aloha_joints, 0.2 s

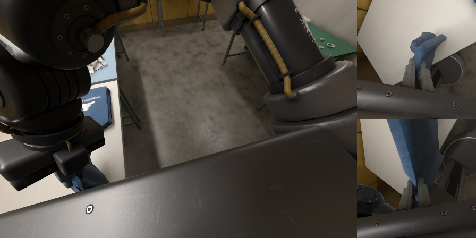R joints 118 -13 -77 115 -51 22 17, 185 183 1227, -32 39 -86, 56 -66 -50, 7. L joints 147 22 -135 127 -77 49 25, 348 320 1228, -32 39 -87, 55 -67 -50, 7. Torso joints 812. Base. Head -15 60. Camera 112 -17 1491, 48 -13 -87, -26 -97 0
[2.564, 0.376, -2.356, 2.215, -1.347, 0.863, 0.431, 0.06, 2.063, -0.227, -1.342, 2.005, -0.882, 0.377, 0.293, 0.06, 0.812, 0.000, 0.000, 0.000, -0.263, 1.049]

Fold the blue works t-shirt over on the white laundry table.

[2.566, 0.377, -2.356, 2.217, -1.347, 0.865, 0.430, 0.04, 2.063, -0.229, -1.340, 2.005, -0.882, 0.377, 0.296, 0.04, 0.812, 0.054, 0.000, 0.000, -0.263, 1.048]
